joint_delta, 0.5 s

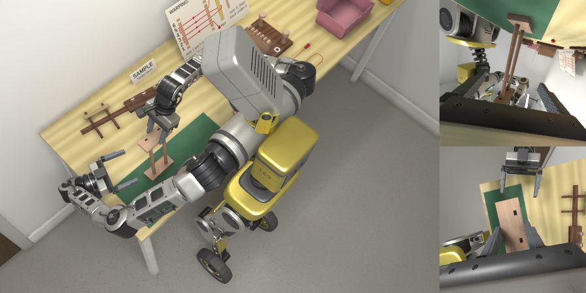R joints 76 -10 -70 96 -107 93 12, 300 185 258, 1 35 -94, 100 -2 0, 46. L joints 33 56 -56 59 -29 110 60, 338 294 124, -35 -94 0, 94 -35 0, 110. Torso joints 458. Base. Camera -266 623 1557, 26 -38 -89, -74 -67 6

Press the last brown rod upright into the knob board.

R495503494503495496499489 L500500500500500500500501 B500500500
